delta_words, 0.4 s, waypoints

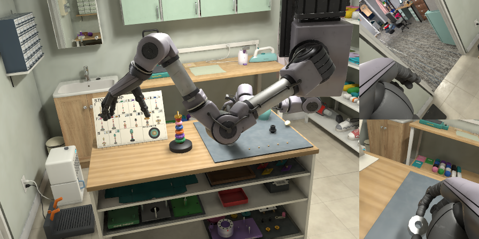R 190 751 1643, -36 93 -10, -16 5 99, 15, tips 15 25 109, 22 64 110, 5 45 63, -12 42 56, -28 39 51. L -183 366 893, 0 100 0, 98 0 -18, 96, tips 15 12 123, 26 -105 124, 5 -106 125, -16 -106 122, -40 -102 103. Base. Camera 901, -3 41 91, 100 8 0

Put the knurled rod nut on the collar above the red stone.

R left 138 up 58 away 8 ccw 26 close 14t501504499i500494498m500500500r500499500l500500500 L right 0 tipaway 0
